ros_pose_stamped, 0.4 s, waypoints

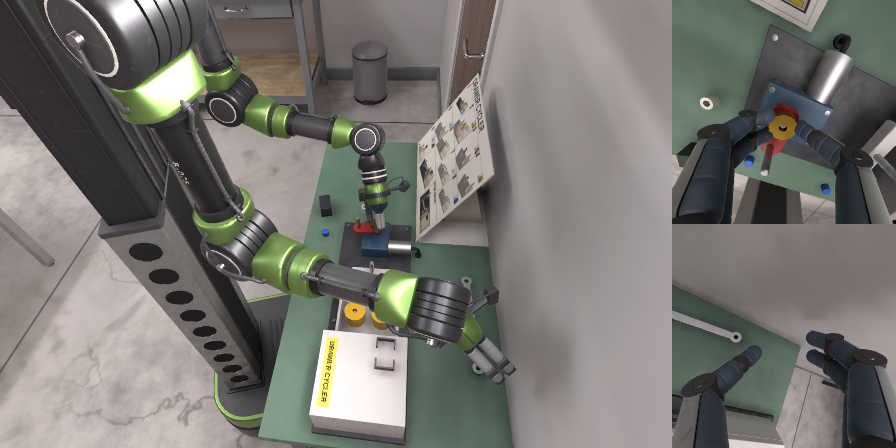R 482 -456 195, 54 -32 -78, 12 -88 45, 48, tips 0 -33 145, 12 32 147, -12 32 147. L 391 -18 80, 1 1 -100, -1 -100 -1, 20, tips 0 19 144, 12 -18 145, -12 -17 145. Base. Camera 224 -687 901, 6 64 -76, 98 -18 -8
right_pose: {position: {x: 0.4824, y: -0.4557, z: 0.1950}, orientation: {x: 0.935, y: 0.122, z: 0.263, w: 0.206}}
right_gripper: {position: 0.0483}
right_thumb: {thumb_x: 0.0000, thumb_y: -0.0331, thumb_z: 0.1451}
right_index: {index_x: 0.0115, index_y: 0.0323, index_z: 0.1465}
right_middle: {middle_x: -0.0115, middle_y: 0.0323, middle_z: 0.1466}
left_pose: {position: {x: 0.3908, y: -0.0182, z: 0.0798}, orientation: {x: -1.000, y: 0.006, z: -0.003, w: 0.007}}
left_gripper: {position: 0.0199}
left_thumb: {thumb_x: 0.0000, thumb_y: 0.0195, thumb_z: 0.1442}
left_index: {index_x: 0.0115, index_y: -0.0177, index_z: 0.1455}
left_middle: {middle_x: -0.0115, middle_y: -0.0173, middle_z: 0.1455}
base: {forward: 0.0000, left: 0.0000, turn_left: 0.000}

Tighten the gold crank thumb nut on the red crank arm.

right_pose: {position: {x: 0.4815, y: -0.4557, z: 0.1956}, orientation: {x: 0.934, y: 0.123, z: 0.263, w: 0.207}}
right_gripper: {position: 0.0486}
right_thumb: {thumb_x: 0.0000, thumb_y: -0.0324, thumb_z: 0.1452}
right_index: {index_x: 0.0115, index_y: 0.0325, index_z: 0.1465}
right_middle: {middle_x: -0.0115, middle_y: 0.0319, middle_z: 0.1465}
left_pose: {position: {x: 0.3888, y: -0.0178, z: 0.0818}, orientation: {x: -0.869, y: 0.495, z: 0.000, w: 0.004}}
left_gripper: {position: 0.0049}
left_thumb: {thumb_x: 0.0000, thumb_y: -0.0005, thumb_z: 0.1362}
left_index: {index_x: 0.0115, index_y: -0.0037, index_z: 0.1405}
left_middle: {middle_x: -0.0115, middle_y: -0.0040, middle_z: 0.1404}
base: {forward: 0.0002, left: 0.0000, turn_left: 0.001}
